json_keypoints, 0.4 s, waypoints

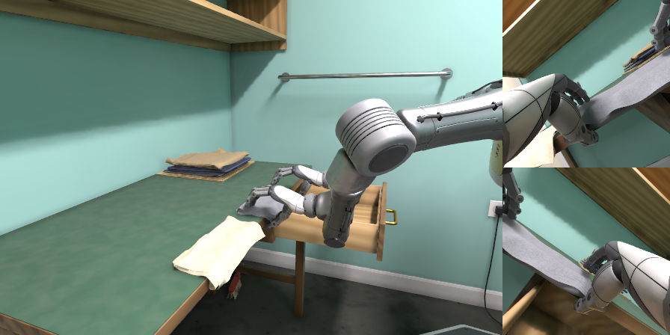R 725 76 802, 73 12 -67, 66 12 74, 68, tips 11 7 134, 25 92 135, 6 91 135, -11 91 131. L 697 291 802, 74 7 -67, -67 -7 -74, 66, tips 12 -8 134, 25 -88 135, 7 -91 135, -11 -93 131. Base. Camera 265 1093 1171, 48 -84 -25, -87 -50 -1
{"right": {"points": [637.4, 61.7, 882.9, 696.1, 71.2, 769.8, 754.3, 81.3, 835.1], "thumb": [11.5, 7.2, 134.0], "index": [24.7, 92.4, 135.5], "middle": [6.3, 90.6, 135.2], "ring": [-11.5, 90.5, 131.1]}, "left": {"points": [608.6, 282.7, 882.1, 668.7, 288.3, 769.9, 725.7, 294.7, 833.4], "thumb": [11.6, -7.9, 133.9], "index": [24.9, -88.2, 135.2], "middle": [6.8, -91.2, 135.0], "ring": [-11.2, -92.7, 131.4]}, "base": [0.0, 0.0, 0.000]}

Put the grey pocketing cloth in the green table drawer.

{"right": {"points": [631.0, 61.8, 885.8, 694.3, 72.1, 777.8, 743.3, 80.6, 832.9], "thumb": [12.9, 14.2, 134.0], "index": [24.7, 84.1, 135.5], "middle": [6.2, 82.4, 135.2], "ring": [-11.5, 82.4, 131.1]}, "left": {"points": [600.8, 281.3, 885.9, 665.8, 287.5, 779.2, 712.9, 292.7, 831.7], "thumb": [13.1, -15.9, 133.9], "index": [24.9, -80.2, 135.2], "middle": [6.8, -83.0, 135.0], "ring": [-11.2, -84.4, 131.4]}, "base": [-0.1, 0.0, 0.000]}
